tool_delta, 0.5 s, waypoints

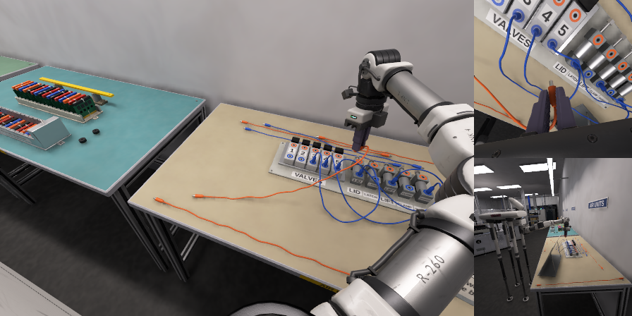R 362 408 484, 9 98 -17, 87 1 50, 10. Base. Camera 592, 0 69 73, 100 0 0

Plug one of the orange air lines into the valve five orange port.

R552537503471467424490 B500500500
